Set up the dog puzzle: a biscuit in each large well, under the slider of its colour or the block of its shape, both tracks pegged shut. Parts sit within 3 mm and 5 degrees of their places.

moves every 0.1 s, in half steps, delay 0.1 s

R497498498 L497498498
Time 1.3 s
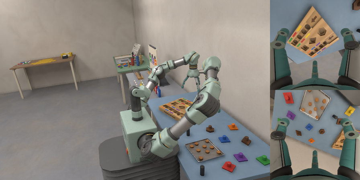C521 R593635501500600500480500598142t500418647i571541647m429541647e565604443 L600648604500600500520500402142t500582647i571459647m429459647e533612608

B500503501
B499511505
B498521511
B497532516
B496542521
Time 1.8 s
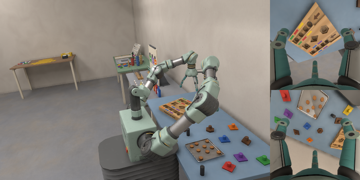C521 R592635508500600501478499598142t500418647i571541647m429541647e565604448 L596648611500600500522501402142t500582647i571459647m429459647e530611613

B494550525
B493556528
B493561530
B493565532
B493566533
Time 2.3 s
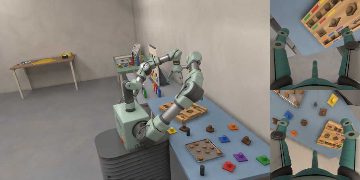C521 R579635553500600500467500595142t500418647i571541647m429541647e559604491 L572648655500600500533500405142t500582647i571459647m429459647e505611651

B492566533
B492564532
B493559530
B494553527
B495546523
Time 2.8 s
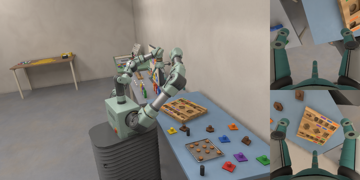C521 R561635596500600500457500590142t500418647i571541647m429541647e549604532 L542648697500600499543499410142t500582647i571459647m429459647e477611684

B497538519
B498528514
B498518509
hold
R501498493
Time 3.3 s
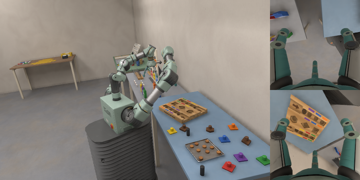C521 R553635612500600500453500588142t500418647i571541647m429541647e544604547 L529648712500600499547499412142t500582647i571459647m429459647e465611696

hold
hold
hold
hold
hold
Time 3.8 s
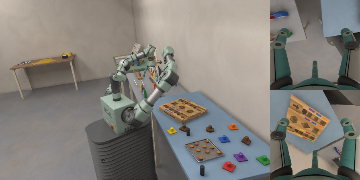C521 R554635612500600500453500588142t500418647i571541647m429541647e544604548 L530648712500600500547500412142t500582647i571459647m429459647e465612696

hold
hold
R500496497 L498494496
R498486499e502490504 L498486499e508492499
R497472498e502476504 L498472499e508478499
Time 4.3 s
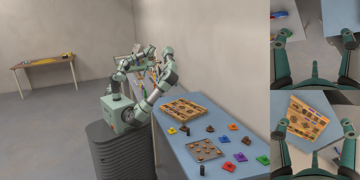C521 R554635612500600500453500588142t500418647i571541647m429541647e543604548 L530648712500600500547500412142t500582647i571459647m429459647e465611696

R497456498e502460504 L497458498e508462499
R497446498e498452506 L498446496e509452495
R500438497e494446508 L498436496e512448491
R500442497e497448508 L498440496e512450491
R500446497e501452506 L497446498e509454495
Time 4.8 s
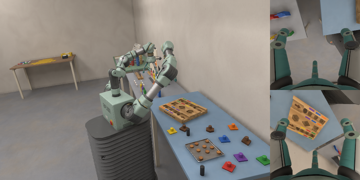C521 R554624612500600500453500588142t500418647i571541647m429541647e543594548 L530637712500600500547500412142t500582647i571459647m429459647e465603695

R498450499e501454506 L498452499e510456497
R498450499e501454506 L498450499e510456497
R497452498e502456504 L498452499e508456499
R498454496e505456504 L497452498e507456501
R498452496e505456504 L498452496e507456501
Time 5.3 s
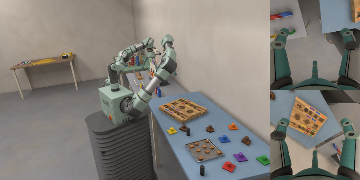C521 R554613612500600500453500588142t500418647i571541647m429541647e542583548 L530626712500600500547500412142t500582647i571459647m429459647e465591695

R500450497e502454504 L498448496e508454499
R498448499e501452506 L498448496e510454497
R497450498e502454504 L497450498e508454499
R497450498e502454504 L497452498e508456499
R498454496e505456504 L497454498e507458501
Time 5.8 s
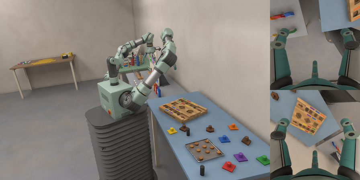C521 R554601612500600500453500588142t500418647i571541647m429541647e542570548 L530614712500600500547500412142t500582647i571459647m429459647e465578695

R500460497e509460502 L498460496e506460505
R500472497e512472501 L498472496e505470507
hold
R497496498
L498498499
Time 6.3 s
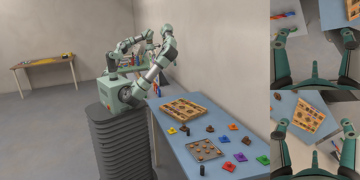C521 R554595612500600500453500588142t500418647i571541647m429541647e544564547 L530608711500600500547500412142t500582647i571459647m429459647e465572696

hold
L497494498
hold
R499502492t500506500i495497500m505497500 L495496496
R501514476498500499500t500512500i490494500m510494500 L490496497
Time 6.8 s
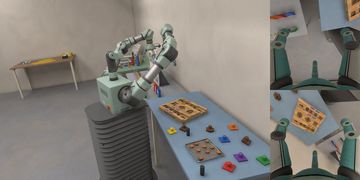C521 R554595612500600500453500588142t500418647i571541647m429541647e544564547 L530608712500600500547500412142t500582647i571459647m429459647e465572696

R505528458497500498500t500511500i490494500m510494500 L481498495
R507542439495498496500t500509499i491495499m509495499 L468496495
R509550428494498498500t500506500i491495500m509495500 L457496494
R508556422494498498500t500505500i490495500m510495500 L451496494
R508556422494500498500t500506500i490494500m510494500 L454498494
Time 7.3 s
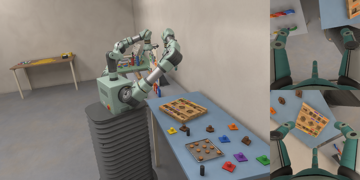C521 R556605599502600496452504588110t500435647i554531647m446531647e549570534 L523608711500600500547500412142t500582647i571459647m429459647e456571700

R508558422494500498500t500507500i490494500m510494500 L462498496
R510556423495500496500t500508500i490494500m510494500 L474498497
R510558423495498496500t500508500i490494500m510494500
R510556423494498498500t500508500i490494500m510494500 L494496498
R510556423494498498500t500508500i490494500m510494500
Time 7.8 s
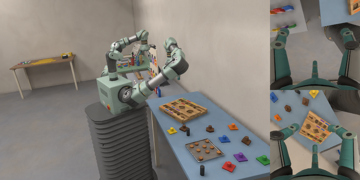C521 R558619581504600492451509587079t500446647i539522647m461522647e553579518 L518608711500600500547500412142t500582647i571459647m429459647e451571702

R510556423494500498500t500508500i489494500m511494500
R508556422495500496500t500511500i489494500m511494500
R508556422494500498500t500512500i495497500m505497500
R510556423494498498500t500512500i495497500m505497500
R508558425494498498500t500512500
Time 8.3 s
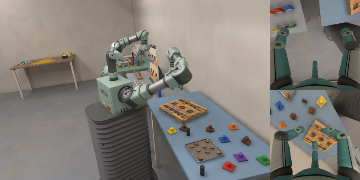C521 R561631565506599489451513586052t500461647i527516647m473516647e553586505 L518608711500600500547500412142t500582647i571459647m429459647e451571702

R508556425495498496500t500504499i494496498m506496498
R508556425495498496500t500501500i499499500m501499500
R508556425495498496500t500503499i497498499m503498499
R508556425494500498500t500512497i489494495m511494495
R508556425492500497500t500504500i501501500m499501500
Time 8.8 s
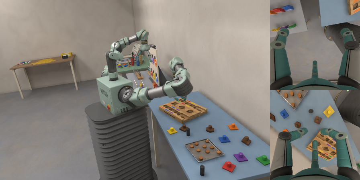C521 R564646547509598485450518585034t500472646i520512645m480512645e549599487 L518608711500600500547500412142t500582647i571459647m429459647e451571702

R507556424t500503499i497498499m503498499
R507556424495498496500t500497502i506504503m494504503
R508556425495498496500
R508556425494498495500
R508556425494500495500
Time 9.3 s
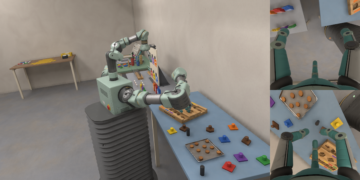C521 R566660529511597481450522584038t500472647i523513646m477513646e541611473 L518608711500600500547500412142t500582647i571459647m429459647e451571702

R508556425494500495500
R508556425494500498500i501500500
R508556425494498498500
R508556425494498498500
R508556425494498495500
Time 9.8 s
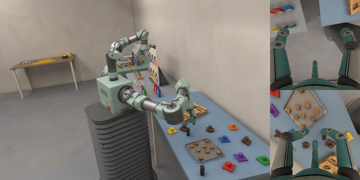C521 R569672513513596477450526582039t500472647i524514647m477514647e532623464 L518608711500600500547500412142t500582647i571459647m429459647e451571702

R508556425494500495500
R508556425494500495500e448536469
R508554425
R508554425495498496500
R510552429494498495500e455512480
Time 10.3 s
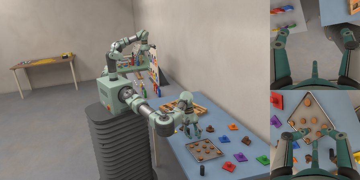C521 R571686496516595474450531581039t500472647i524514647m477514647e520634457 L518608711500600500547500412142t500582647i571459647m429459647e452571702

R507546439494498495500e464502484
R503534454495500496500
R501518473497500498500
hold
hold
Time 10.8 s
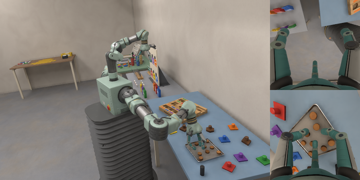C521 R573695484519594470450535579039t500472647i524514647m477514647e511636453 L518608711500600500547500412142t500582647i571459647m429459647e452571701

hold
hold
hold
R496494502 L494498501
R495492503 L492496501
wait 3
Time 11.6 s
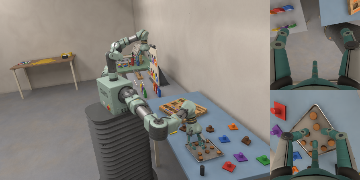C521 R573694485519594470450535579039t500472647i524514647m477514647e511636453 L517608711500600500547500412142t500582647i571459647m429459647e451571701

hold
R522496515500488500500
R546494529500478500500
R561496538500468500500
R560502537500470500500
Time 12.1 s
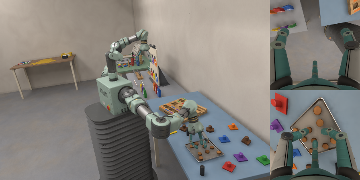C521 R580694489522594473441535573039t500472647i524514647m477514647e517634456 L517608711500600500547500412142t500582647i571459647m429459647e451571701

R540502527501478498500
hold
hold
hold
hold
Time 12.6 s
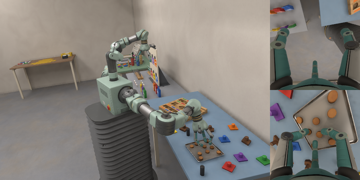C521 R585694492525594475435535567039t500472647i524514647m477514647e520633457 L517608711500600500547500412142t500582647i571459647m429459647e451571701

R502502504
R505510507 L499500502
R503522505
R500530503
R497526500
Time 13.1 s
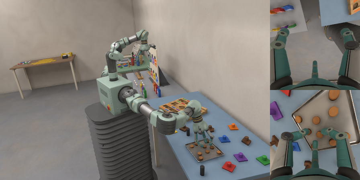C521 R586698493525594475435535567039t500472647i524514647m477514647e522632458 L518608711500600500547500412142t500582647i571459647m429459647e451571701

R497518500
hold
hold
Rm499500500
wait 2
Rt500509500i493497500m507496500
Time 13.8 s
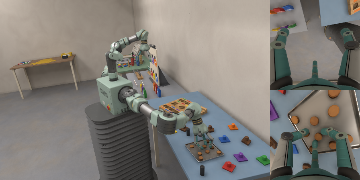C521 R586701493525594475435535567038t500472647i524513646m477513646e522632458 L517608711500600500547500412142t500582647i571459647m429459647e451571701

R497496500498498499500t500502500i498500500m502499500
Rt500504499i495498499m505498499
Rt500504498i495497498m505497498
R497496500500500500500
Rt500503501i501501501m499501501
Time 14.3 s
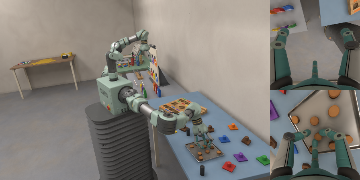C521 R586701493525594475434535567025t500480645i519510646m482510646e522632458 L518608711500600500547500412142t500582647i571459647m429459647e451571701

Rt500502501i502502501m498502501
Rt500502501
Rt500501499i496498499m504498499
Rt500502499i494497498m506497498
Rt500501500i498499500m503499500
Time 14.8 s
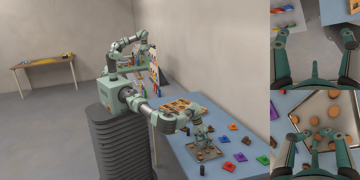C521 R586701493525594475434535567024t500483646i519510646m482510646e522632458 L518608711500600500547500412142t500582647i571459647m429459647e451571701

Rt500501500i498499499m502499499
Rt500501500i497499499m503499499
hold
hold
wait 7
R497476500
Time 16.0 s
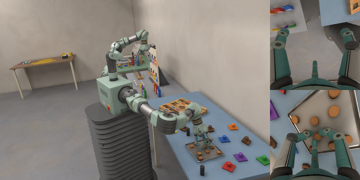C521 R586701493525594475434535567022t500484646i519510646m482509646e522632458 L518608711500600500547500412142t500582647i571459647m429459647e451571701

R498454506500498500500
R499434527500490500500
R498432557500480500500
R499446591500472500500
R499466614500470500500
